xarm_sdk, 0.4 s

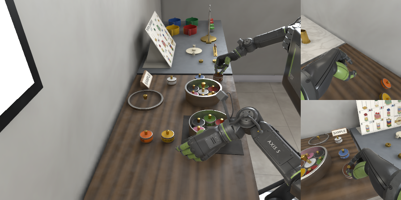R 311 -524 54, 35 59 -73, 86 -52 -1, 1, tips 15 34 124, 16 57 125, 7 44 72, -10 40 64, -21 39 58. L 491 238 187, 61 -46 -64, -61 -79 -1, 13, tips 15 -27 124, 15 -66 125, 7 -44 74, -10 -40 66, -21 -39 60. Base. Camera 466 875 778, 15 -83 -54, -99 -13 -7
right.set_servo_cartesian([310.6, -523.9, 54.3, -179.5, -43.5, 58.5])
right.set_gripper_position(12)
right.move_thumb(15.1, 34.1, 124.1)
right.move_index(16.1, 57.1, 125.3)
right.move_middle(6.6, 43.7, 71.8)
right.move_ring(-10.0, 39.7, 64.1)
right.move_little(-21.0, 38.9, 57.8)
left.set_servo_cartesian([490.5, 238.1, 186.8, -179.0, -50.1, -38.3])
left.set_gripper_position(117)
left.move_thumb(15.0, -27.0, 124.5)
left.move_index(15.4, -66.5, 125.4)
left.move_middle(6.6, -43.9, 74.4)
left.move_ring(-9.8, -40.5, 65.8)
left.move_little(-21.5, -38.7, 59.8)
base.move(0.0, 0.0, 0.0)

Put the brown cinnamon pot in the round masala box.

right.set_servo_cartesian([313.9, -516.4, 119.1, -179.4, -43.5, 58.5])
right.set_gripper_position(1)
right.move_thumb(16.2, 47.0, 120.1)
right.move_index(17.8, 44.9, 121.0)
right.move_middle(6.7, 43.8, 67.5)
right.move_ring(-9.9, 39.6, 59.7)
right.move_little(-19.8, 40.0, 54.4)
left.set_servo_cartesian([490.3, 238.3, 186.8, -179.1, -50.1, -38.2])
left.set_gripper_position(119)
left.move_thumb(15.1, -26.8, 124.5)
left.move_index(15.3, -66.2, 125.4)
left.move_middle(6.6, -43.9, 74.5)
left.move_little(-21.3, -38.7, 59.8)
base.move(0.0, -0.2, 0.0)
